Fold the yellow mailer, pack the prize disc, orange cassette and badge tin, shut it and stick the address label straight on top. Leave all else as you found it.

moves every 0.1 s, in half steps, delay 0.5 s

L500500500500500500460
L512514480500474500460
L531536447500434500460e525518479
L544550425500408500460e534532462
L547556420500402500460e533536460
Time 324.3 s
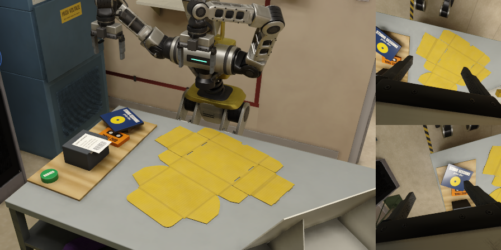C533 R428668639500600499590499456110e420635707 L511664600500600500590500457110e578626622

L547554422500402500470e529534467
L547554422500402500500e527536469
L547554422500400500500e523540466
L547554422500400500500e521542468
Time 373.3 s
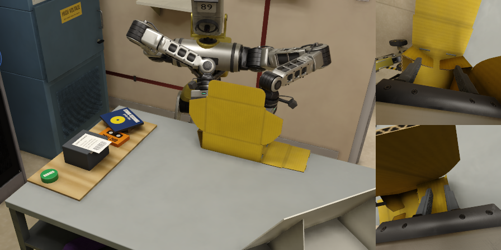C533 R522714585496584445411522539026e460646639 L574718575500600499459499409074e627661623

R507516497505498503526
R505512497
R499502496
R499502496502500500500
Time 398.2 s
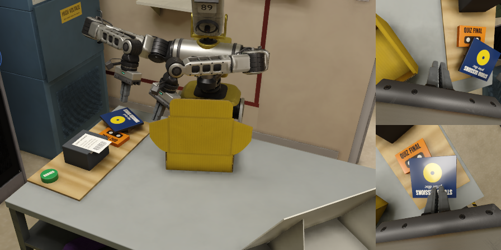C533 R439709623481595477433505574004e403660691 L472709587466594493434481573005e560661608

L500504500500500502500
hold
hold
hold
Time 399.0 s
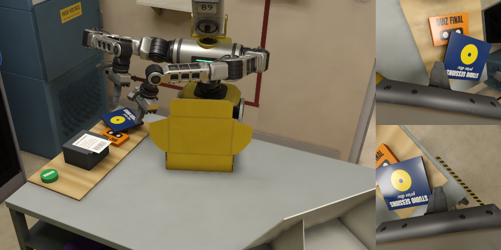C533 R430718636481597482445505584000e398676703 L456719596466594504447477582000e544669612

hold
R501532494 L498532502
R504558489 L495558503
R505546485 L493546507
R509514486 L492514511
R509500487 L493500513
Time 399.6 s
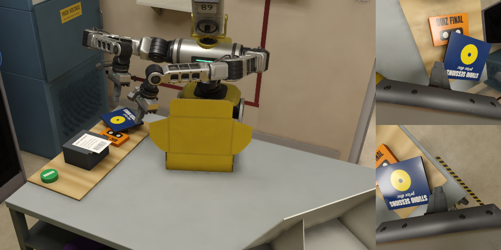C533 R430718636482597482445505584000e398677704 L456719596466594504447477582000e544669612

R509492487 L494494511
R504460493 L494460507
R503424495 L499424504500498500500
R513418486498494500500 L515418499500494500500
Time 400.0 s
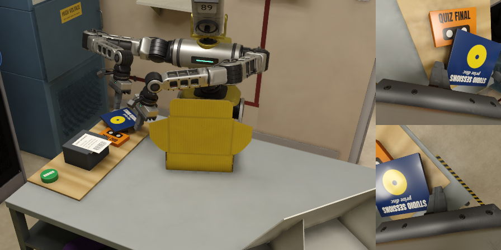C533 R431726634481597482445505584000e398677702 L455727597466594504447477582000e544673611

R526434473498488500500 L535434489500490500500
R544462454498480500500 L562462476500482500500
R560486439498474500500 L582486468498476498500e580464478
R567498432500472500500 L591498464497472495500
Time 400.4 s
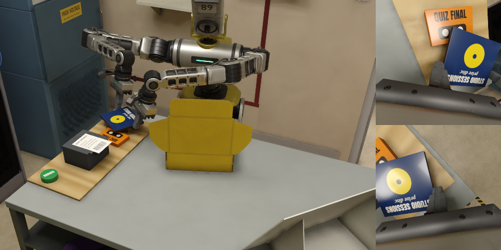C533 R432720632481597483445504584000e399672699 L454721599466594503446478581000e543669613

R569500432498470500500 L593500466497470495500
R569500431498470500500 L591500466498470498500
R570500429498470500500 L591500466498472498500
R572500429498470498500e545476430 L591500466499472496500
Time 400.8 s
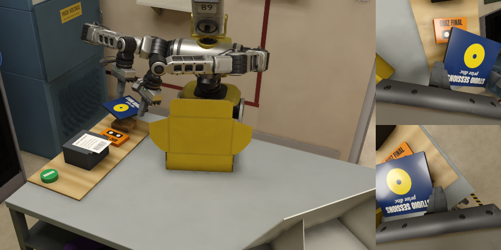C533 R437709627483597481439505579000e401665692 L462710595467594499439480577000e550663611

R572500429496470497500 L588500467499470496500
R574500429496470499500 L588498467497470495500
R574500427498470500500 L586500467499472496500
R576498428498470498500 L586500467499472496500
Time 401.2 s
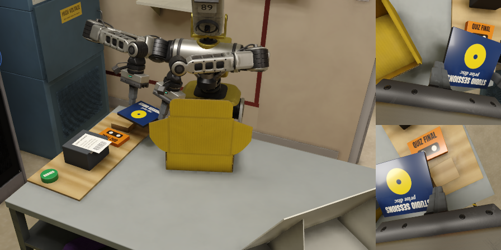C533 R452709612487597478423504564000e408657676 L482710587471595489424484562000e568657608

R576500426498470498500 L584500468499470496500
R576500426498470500500 L582498468499470496500
R580498427498470500500 L582498468499472496500e544492515
R582498427498470498500 L582500468501472496500
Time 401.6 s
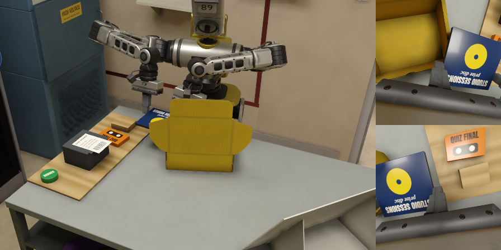C533 R467710597492597476411504546000e418653660 L502710579477596481411488544000e584654608

R577500434498472498500 L575498471501472496500
R549500459498482498500 L545498481500482498500
R519498486496492497500
hold
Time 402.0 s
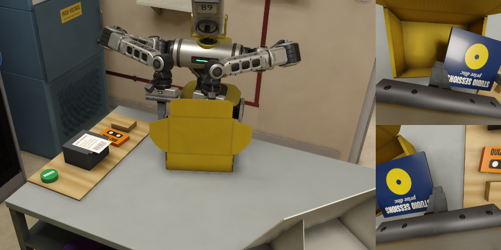C533 R482710582497597475403504525000e432654646 L520710572486596476403492524000e596653610

L496498501
hold
R504516501 L496518501
R502554500e495514495 L496554501
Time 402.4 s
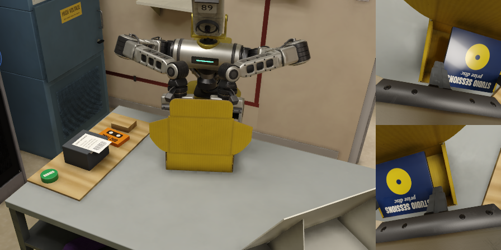C533 R497710569502597475400504508000e446658636 L536711566493596474400495506000e603653613

R502584500 L496584501
R502594502 L496594501
R502582502 L496582501
R502558500 L496558501
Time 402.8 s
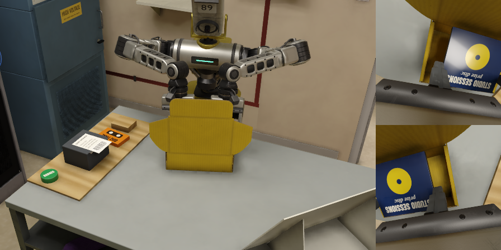C533 R497710569503597474400505507000e446659636 L536711566494596474400495506000e603653613

R502532502500500500500 L498534502
R497514504 L502514500
R491502502 L506502499
R485496501 L511498498
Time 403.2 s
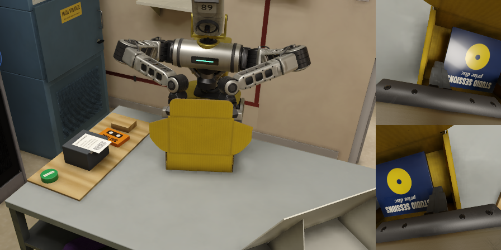C533 R497725569503597474400505507000e445664634 L536726566494596474400495506000e603658610

R486494499 L513496498
hold
hold
hold
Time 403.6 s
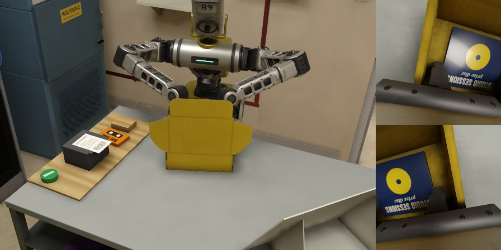C533 R497734569503596474400505506000e444667633 L536734566493596474400495506000e603662609

R500458500 L502456500498502500500e502476511
R498416500 L506414499498504500500e510460520
R493398503500502500500 L525400497494512501500
R484410507500508500500 L547414491487522502500
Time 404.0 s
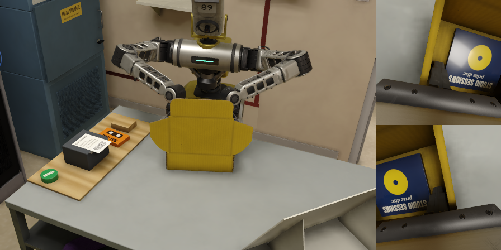C533 R495733569503597474400505506000e443667634 L538734566493596474400494506000e605662609

R454438515500524502500 L562424486483532505500
R423466525499538504500 L572434486480538506510
R406486530499544504500 L580452486478542506500
R404496531499546504510 L587468483476546505540
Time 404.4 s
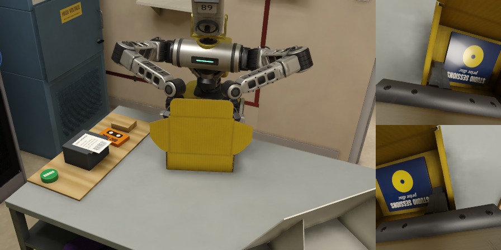C533 R494724569503596474400505507000e443663635 L539724566493596473400495508000e606657611

R403504533497548505507e455486542 L589480484474546505540
R403510533499548506500e459490541 L582492486477544503512
R404516531499546506505e462498537 L551498492485528501500
R404524529499546504508 L517500495
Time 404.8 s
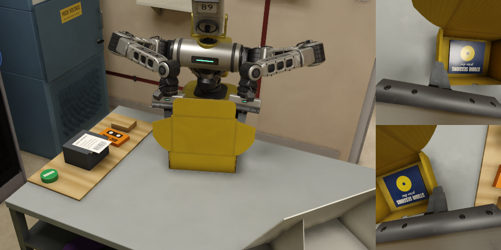C533 R485710572498596473403504523000e438656641 L551707563483592465405494530000e622657621

R406530530499546504500
R408532532499544504512 L498500500500500500500
R408530530499544506500
R414528529499542506500
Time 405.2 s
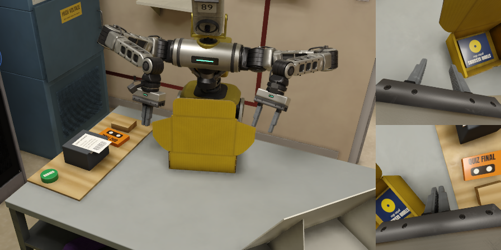C533 R461711580483596475419501559004e425653652 L572702560465583457422499562052e641670635

R449518518499526504500
R482506507
hold
R500500500500500500500
